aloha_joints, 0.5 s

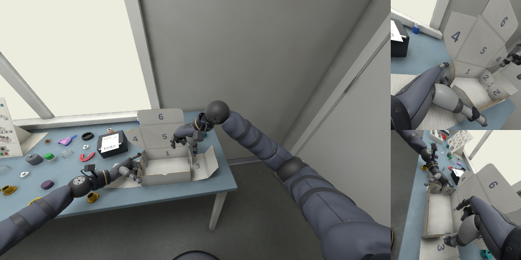R joints 58 24 -48 109 66 -83 7, 486 2 147, -5 6 -100, 49 87 3, 53, tips 15 1 124, 15 93 125, 7 44 74, -10 40 66, -21 39 59. L joints 18 63 -43 103 136 -24 -7, 487 183 34, -8 -92 -38, -100 8 1, 96, tips 48 27 113, 22 -138 103, 6 -45 74, -10 -40 66, -17 -42 98. Torso joints 630. Base. Camera 133 -9 551, 76 -8 -65, -10 -99 0
[0.314, 1.101, -0.743, 1.790, 2.372, -0.424, -0.122, 1.00, 0.048, 0.027, 0.113, 0.022, -0.138, 0.103, 0.006, -0.045, 0.074, -0.010, -0.040, 0.066, -0.017, -0.042, 0.098, 1.005, 0.419, -0.840, 1.897, 1.157, -1.456, 0.123, 0.55, 0.015, 0.001, 0.124, 0.015, 0.093, 0.125, 0.007, 0.044, 0.074, -0.010, 0.040, 0.066, -0.021, 0.039, 0.059, 0.630, 0.000, 0.000, 0.000]

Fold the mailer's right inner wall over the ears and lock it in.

[0.304, 1.087, -0.741, 1.776, 2.381, -0.432, -0.129, 1.00, 0.048, 0.027, 0.113, 0.022, -0.137, 0.104, 0.006, -0.045, 0.075, -0.010, -0.040, 0.066, -0.020, -0.042, 0.099, 0.937, 0.590, -0.710, 1.845, 1.462, -1.414, -0.395, 0.24, 0.016, 0.025, 0.123, 0.016, 0.068, 0.124, 0.007, 0.044, 0.072, -0.010, 0.041, 0.064, -0.021, 0.039, 0.059, 0.630, 0.000, 0.000, 0.000]
